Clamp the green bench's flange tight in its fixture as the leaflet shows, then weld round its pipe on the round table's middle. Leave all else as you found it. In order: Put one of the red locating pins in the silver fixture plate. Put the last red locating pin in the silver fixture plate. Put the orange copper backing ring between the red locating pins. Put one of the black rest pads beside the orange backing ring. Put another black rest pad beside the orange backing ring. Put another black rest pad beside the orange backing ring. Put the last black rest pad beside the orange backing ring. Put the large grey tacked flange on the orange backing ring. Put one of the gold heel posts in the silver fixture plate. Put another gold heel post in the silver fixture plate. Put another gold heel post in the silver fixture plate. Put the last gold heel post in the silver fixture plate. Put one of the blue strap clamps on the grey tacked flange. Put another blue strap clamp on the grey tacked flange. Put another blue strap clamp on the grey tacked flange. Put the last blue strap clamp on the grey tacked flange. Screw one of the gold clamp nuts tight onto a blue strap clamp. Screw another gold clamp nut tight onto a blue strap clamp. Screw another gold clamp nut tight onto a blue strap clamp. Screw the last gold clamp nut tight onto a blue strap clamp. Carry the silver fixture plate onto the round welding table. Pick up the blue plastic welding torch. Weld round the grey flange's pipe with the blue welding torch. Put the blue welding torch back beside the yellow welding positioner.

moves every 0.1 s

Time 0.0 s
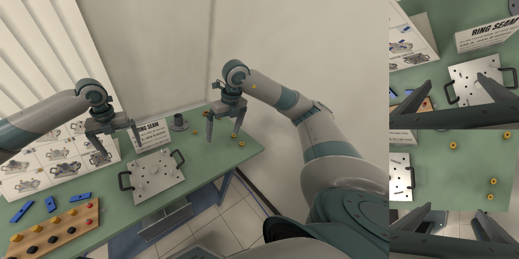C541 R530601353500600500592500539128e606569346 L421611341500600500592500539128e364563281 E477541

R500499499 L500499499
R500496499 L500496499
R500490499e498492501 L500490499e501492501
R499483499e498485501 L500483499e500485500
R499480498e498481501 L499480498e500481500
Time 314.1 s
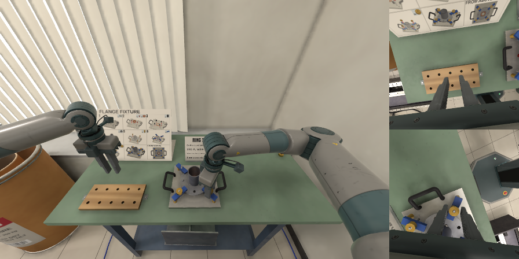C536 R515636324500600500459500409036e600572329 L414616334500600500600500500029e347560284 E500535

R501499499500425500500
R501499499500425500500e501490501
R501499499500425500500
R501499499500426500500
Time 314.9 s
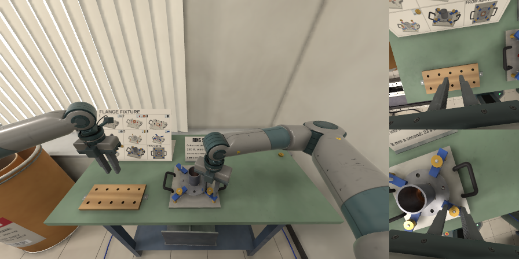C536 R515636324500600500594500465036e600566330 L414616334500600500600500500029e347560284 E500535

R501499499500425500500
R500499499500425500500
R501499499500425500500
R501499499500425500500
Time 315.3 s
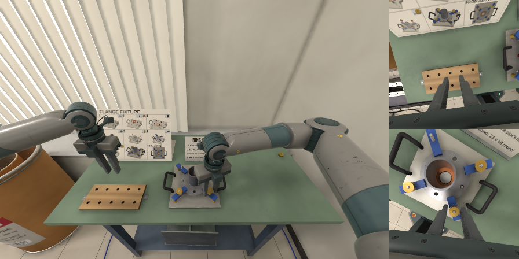C536 R515636324500600500589500546036e600564330 L414616334500600500600500500029e347560284 E500535

R501499499500425500495e499491501
R501499499500425500500
R501499499500429500500
R501500499500448500500
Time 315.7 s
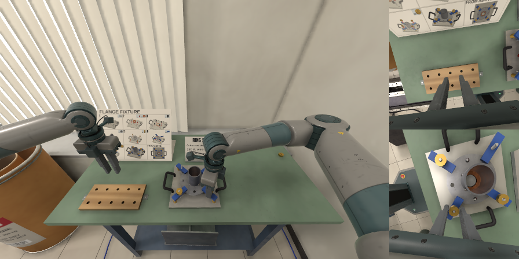C536 R515636324500600500529500596031e599561331 L414616334500600500600500500029e347560284 E500535

hold
hold
R501499499
hold
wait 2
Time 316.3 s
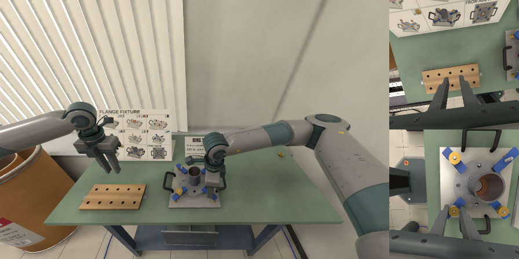C536 R515636324500600500513500599031e599560331 L414616334500600500600500500029e347560284 E500535

hold
R501499499500523500485
R501499499500545500500e500502500
R501499499500565500500
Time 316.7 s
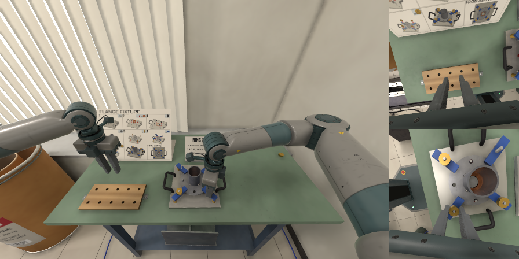C536 R515636324500600500539500592026e599560331 L414615334500600500600500500029e347560284 E500535

R501499499500572500500
R501499499500574500500
R501499499500574500500
R501499499500574500500
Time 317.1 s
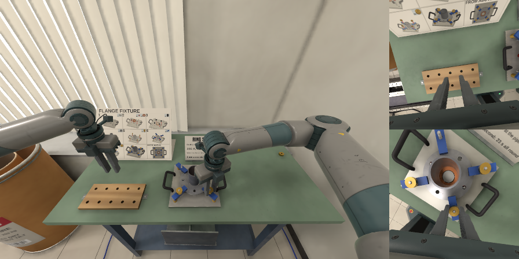C536 R515635324500600500593500536026e600562330 L414614334500600500600500500029e347559284 E500535

R501499499500575500500
R501499499500575500500
R501499499500575500500
R501499499500575500500e499505499
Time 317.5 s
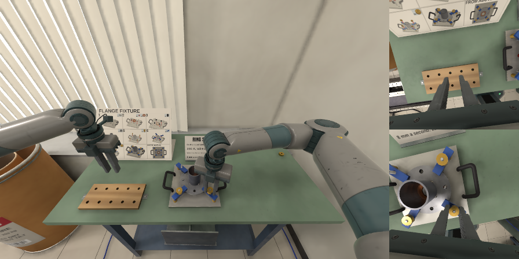C536 R515635324500600500590500456026e600565330 L414614334500600500600500500029e347559284 E500535

R501499499500575500500
R501499499500575500500
R501499499500575500500
R501499499500575500500
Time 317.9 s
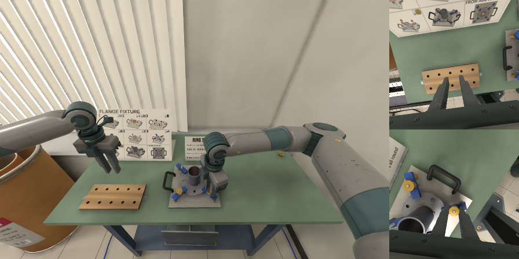C536 R515636324500600500529500404026e600568330 L414615334500600500600500500029e347560284 E500535

R501499499500575500500
R501499499500574500500
R501499499500574500500e498508499
R501499499500575500500
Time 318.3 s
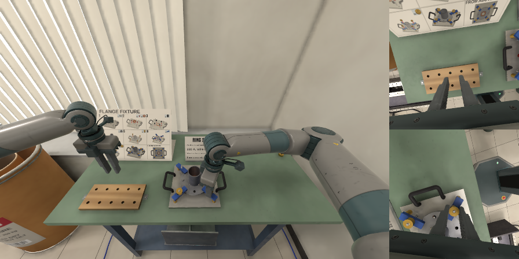C536 R515636324500600500450500414026e600572329 L414615334500600500600500500029e347560284 E500535

R501499499500575500500
R501499499500575500500
R501499499500575500500
R501499499500575500500e499508499
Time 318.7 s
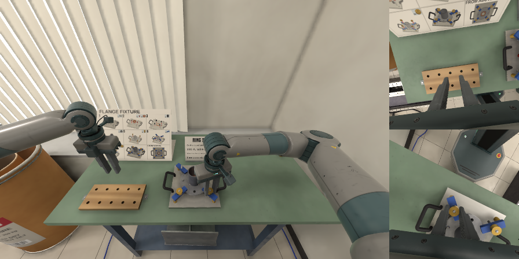C536 R515636324500600500402500479026e600575329 L414616334500600500600500500029e347560284 E500535

R501499499500575500500
R501499499500575500500
R501499499500575500500
R501499499500574500500
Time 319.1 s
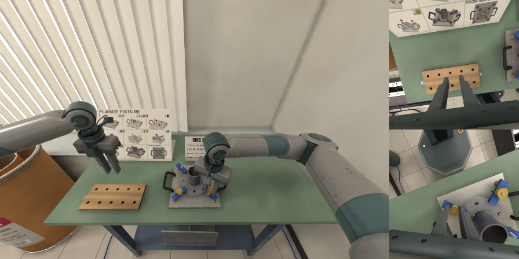C536 R515636324500600500418500557026e600578328 L414615334500600500600500500029e347560284 E500535

R501499499500571500500
R501499499500552500500
hold
hold
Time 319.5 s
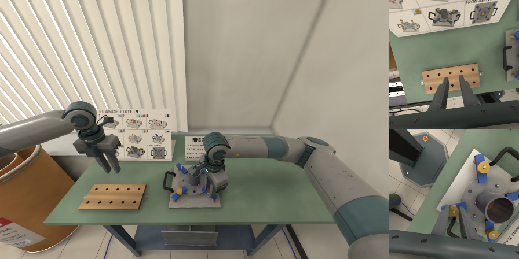C536 R515636324500600500459500591026e599581328 L414615334500600500600500500029e347560284 E500535

hold
R501499499500501500500
hold
hold
R501499499500477500515
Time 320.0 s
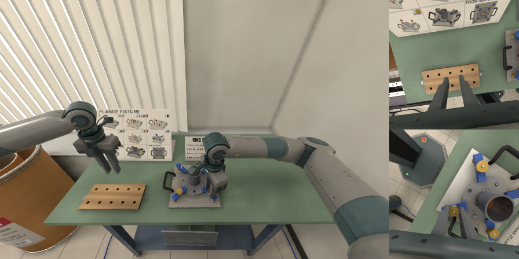C536 R515636324500600500460500592026e599581328 L414615334500600500600500500029e347560284 E500535

R501499499500454500510e501490502
R501499499500435500500
R501499499500429500500
R501499499500427500500
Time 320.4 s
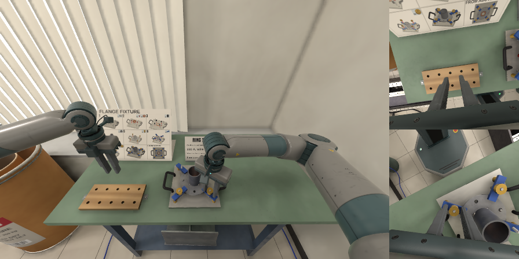C536 R516636324500600500412500548036e599578328 L414615334500600500600500500029e347560284 E500535

R501499499500426500500
R501499499500425500500e501487502
R501500499500425500500
R501500499500425500500
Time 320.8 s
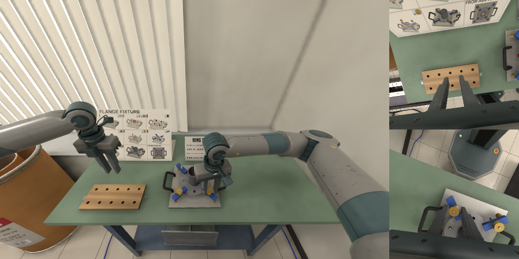C536 R515637324501600500405501468036e599575329 L414616334500600500600500500029e347560284 E500535

R500499499500425501500
R501499499499425500500
R500499499499425500500
R501499499500425500500e499488502
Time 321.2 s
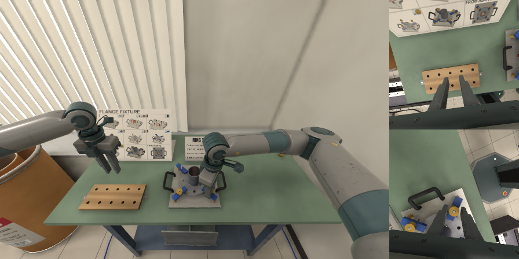C536 R515637324500600500459500409036e600572329 L414616334500600500600500500029e347560284 E500535

R501499499500425500500
R501499499500425501500
R501499499500426501500
R501499499500426500500
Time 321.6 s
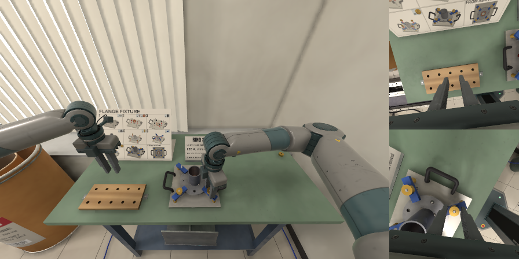C536 R515636324500600500539500408036e600568330 L414615334500600500600500500029e347560284 E500535

R501499499500426500500e499490501
R500499499500425500500
R501499499500425500500
R501500499500425500500
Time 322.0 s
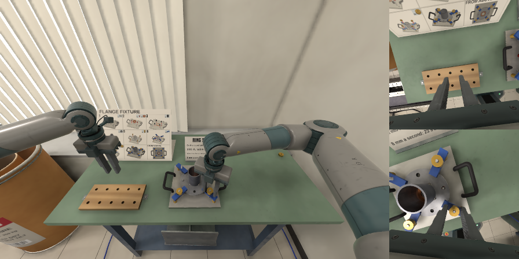C536 R515637324500600500594500466036e600566330 L414616334500600500600500500029e347560284 E500535

R501499499500425500500
R501499499500425500500
R501499499500425500500e500490501
R501499499500425500500
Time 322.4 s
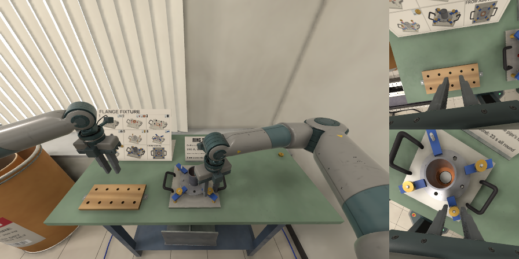C536 R515637324500600500589500546036e600564330 L414616334500600500600500500029e347560284 E500535

R501499499500425500495
R501499499500426500500
R501500499500429500500
R501499499500448500500
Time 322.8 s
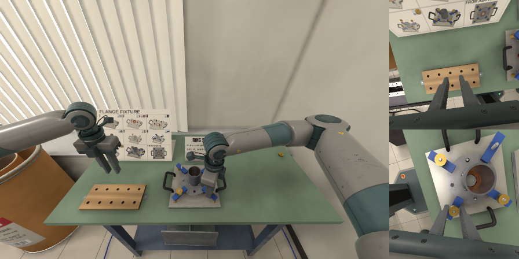C536 R515637324500600499529500596031e600561331 L414616334500600500600500500029e347560284 E500535

hold
hold
hold
hold
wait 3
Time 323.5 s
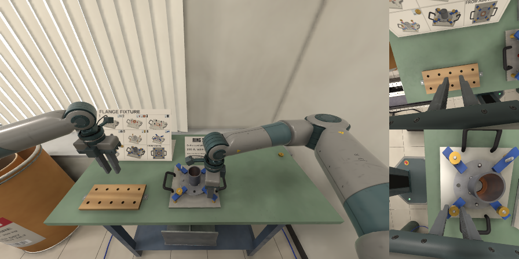C536 R515636324500600500512500599031e599560331 L414616334500600500600500500029e347560284 E500535

R501500499500522500485e500500500
R501500499500545500500
R501500499500565500500
R501500499501572500500
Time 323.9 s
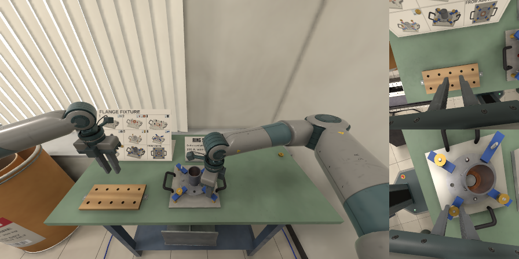C536 R515637324500600499547500588027e600561331 L414616334500600500600500500029e347560284 E500535

R501500499501574500500
R501500499500575500500e500508499
R501500499500575500500
R501500499500575500500
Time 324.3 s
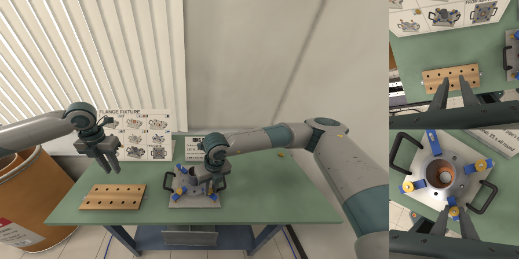C536 R515637324500600500597500526027e600564330 L414616334500600500600500500029e347560284 E500535

R501500499500575500500
R501500499500575500500e499509499
R501500499500575500500
R501500499500575500500
